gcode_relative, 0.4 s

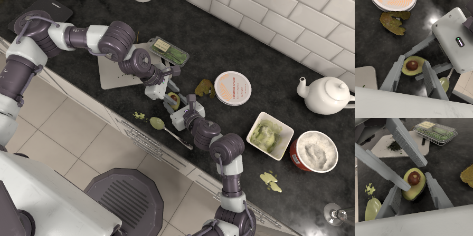R 534 -7 18, 36 78 -51, 90 -43 -1, 53. L 539 -16 46, 22 -53 -82, -92 -39 1, 44. Camera 234 -170 789, 31 13 -94, 55 -84 6

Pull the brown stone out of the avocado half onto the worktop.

T1 G91 G1 X0.0 Y0.0 Z0.0 A0.0 B0.0 C0.0 S44.4
T2 G91 G1 X0.5 Y-1.0 Z-14.0 A0.0 B0.0 C0.0 S36.1
